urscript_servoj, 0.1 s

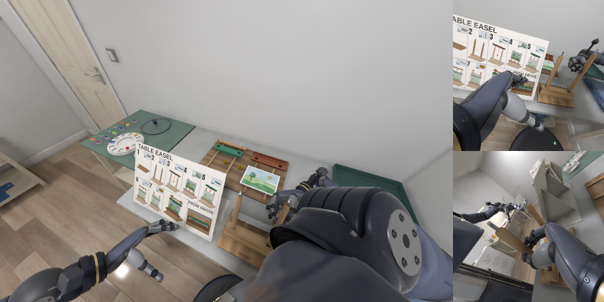R joints -51 34 37 109 130 -94 -13, 161 -300 969, -44 89 -11, 90 43 -9, 11, tips 14 33 124, 24 58 125, 6 60 124, -10 43 56, -22 42 51. L joints 59 57 -89 130 85 -26 35, 302 9 977, -52 -57 -64, -74 67 0, 96, tips 15 12 123, 21 -106 124, 4 -106 125, -13 -107 122, -28 -104 102. Torso joints 745. Base. Head -38 44. Camera 115 -51 1461, 56 -45 -70, -62 -78 0
servoj([-0.8935, 0.5866, 0.6461, 1.9095, 2.2743, -1.6472, -0.2305]) # right
rq_move(226) # right
set_thumb([0.014, 0.033, 0.124]) # right
set_index([0.024, 0.058, 0.125]) # right
set_middle([0.006, 0.060, 0.124]) # right
set_ring([-0.010, 0.043, 0.056]) # right
set_little([-0.022, 0.042, 0.051]) # right
servoj([1.0264, 0.9862, -1.5580, 2.2759, 1.4781, -0.4493, 0.6098]) # left
rq_move(0) # left
set_thumb([0.015, 0.012, 0.123]) # left
set_index([0.021, -0.106, 0.124]) # left
set_middle([0.004, -0.106, 0.125]) # left
set_ring([-0.013, -0.107, 0.122]) # left
set_little([-0.028, -0.104, 0.102]) # left
set_torso([0.745])
set_base([0.000, 0.000, 0.0000])
set_head([-0.6690, 0.7687])

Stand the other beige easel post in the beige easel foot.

servoj([-0.8906, 0.5841, 0.6401, 1.9044, 2.2684, -1.6474, -0.2372]) # right
rq_move(255) # right
set_thumb([0.016, 0.049, 0.119]) # right
set_index([0.023, 0.050, 0.122]) # right
set_middle([0.006, 0.052, 0.121]) # right
set_base([0.000, 0.000, 0.0003])
